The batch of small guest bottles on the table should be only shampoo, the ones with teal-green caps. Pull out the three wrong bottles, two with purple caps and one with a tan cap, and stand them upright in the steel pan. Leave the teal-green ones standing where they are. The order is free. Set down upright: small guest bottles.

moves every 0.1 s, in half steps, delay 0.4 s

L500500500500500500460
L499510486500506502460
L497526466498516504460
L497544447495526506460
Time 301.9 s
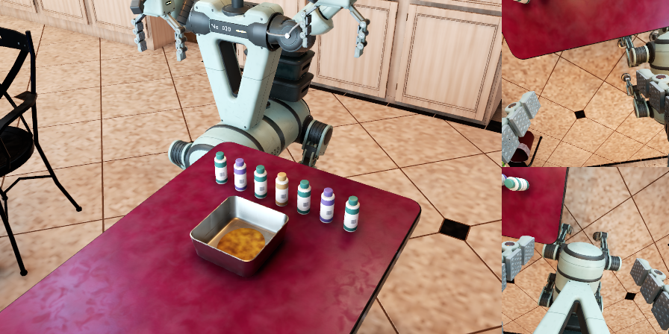C534 R445619553500600500416500554116e400573623 L547609526500600500416500554116e593570594

L496554435495532508460
L495560427495534510460
L495560425495536510470
L495560427493536507500e499536448
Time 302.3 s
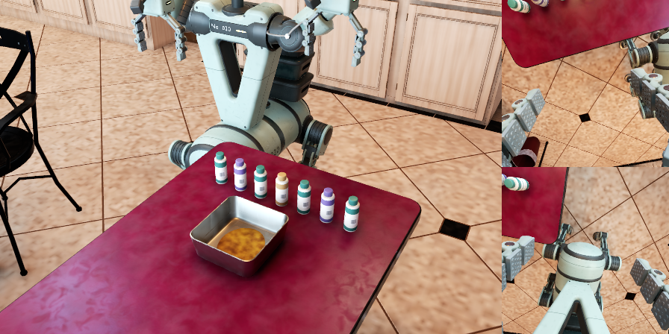C534 R445619552500600500416500554116e400573623 L547614519497600499423499563095e595573588

L497560427493536507500e497532451
L495560429493536509500e495536451
L497562429493534509500e493536451
L496566431493534509500
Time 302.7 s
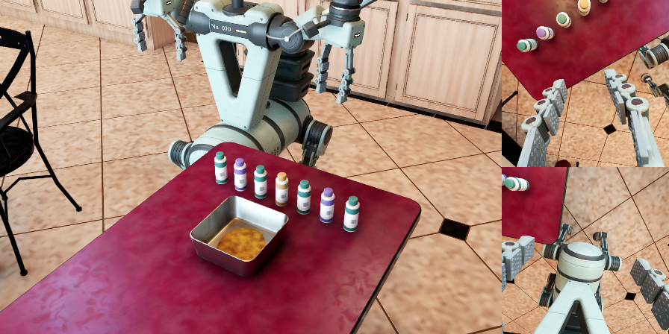C534 R445619552500600500416500554116e400573623 L546628503490599498443496582050e596582576

L494568433493536509500
L496572439493536509500
L495576445493536509500
L498570460493532507500
